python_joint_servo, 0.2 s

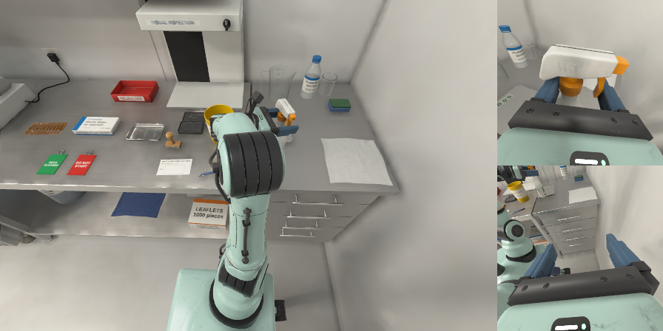R joints -13 -7 -17 105 45 79 72, 290 -107 234, 6 90 -42, 100 -5 4, 94. L joints 66 -12 -38 120 90 80 48, 69 586 206, 90 38 -21, 37 -93 -10, 67. Torso joints 276. Camera -46 74 649, -2 60 -80, 100 3 0
right.servo_j([-0.224, -0.116, -0.292, 1.840, 0.785, 1.379, 1.255])
right.gripper.move(0.094)
left.servo_j([1.160, -0.208, -0.655, 2.094, 1.567, 1.404, 0.836])
left.gripper.move(0.067)
torso.move(0.276)

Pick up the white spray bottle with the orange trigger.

right.servo_j([-0.223, -0.115, -0.293, 1.840, 0.785, 1.380, 1.254])
left.servo_j([1.166, -0.276, -0.632, 2.055, 1.539, 1.360, 0.841])
left.gripper.move(0.065)
